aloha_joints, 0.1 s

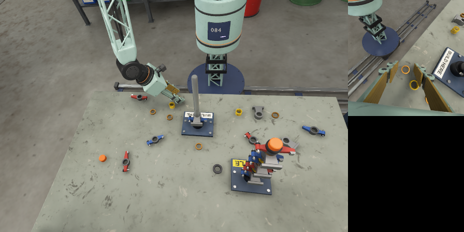R joints 30 57 113 23 39 8, 541 -202 33, -25 43 -86, 87 50 0, 59. Torso joints 162. Camera 1156 -19 837, -51 -19 -84, -14 98 -14
[0.528, 1.001, 1.979, 0.407, 0.672, 0.136, 0.33, 0.162]

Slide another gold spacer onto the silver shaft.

[0.529, 1.003, 1.979, 0.410, 0.667, 0.133, 0.33, 0.162]
